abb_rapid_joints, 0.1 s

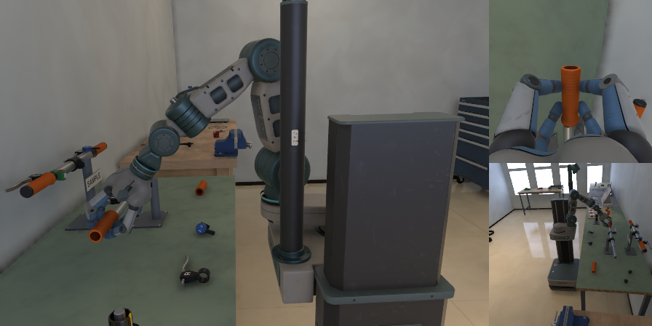R joints -82 -24 2 129 11 12 56, 22 600 139, 2 61 -79, 71 55 44, 40, tips 0 -30 155, 30 0 156, 0 29 156, -31 0 156. Torso joints 587. Base. Camera -796 296 496, 97 -4 -26, -5 -100 -2
MoveAbsJ [-82.2,-24.1,2.3,129.4,11.2,11.8,56.2], vmax, fine, tool0;
g_MoveTo 40.0;
Set_thumb [0.0,-29.7,155.5];
Set_index [30.2,0.0,155.8];
Set_middle [0.0,29.3,156.2];
Set_ring [-30.7,0.0,156.0];
Set_torso [587.1];
Set_base [0.0,0.0,0.0];

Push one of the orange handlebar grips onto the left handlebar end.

MoveAbsJ [-80.2,-23.9,2.2,130.4,9.8,10.7,54.8], vmax, fine, tool0;
g_MoveTo 25.2;
Set_thumb [0.0,8.6,130.6];
Set_index [-22.3,0.0,112.6];
Set_middle [0.0,-24.5,110.9];
Set_ring [22.5,0.0,111.8];
